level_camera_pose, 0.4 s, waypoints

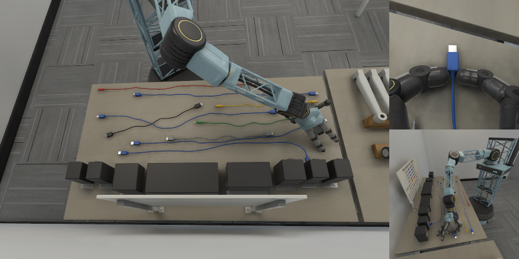R 498 967 413, 67 74 4, 17 -10 -98, 9, tips 0 -19 158, 30 101 174, 0 13 160, -30 124 157. Base. Camera 976, -7 92 38, 100 7 0
R624742353567574504517490402009t500500500i500500500m500500500r500500500 B500500500

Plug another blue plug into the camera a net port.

R624742354567574505517492402000t500516491i500497502m500476484r500494505
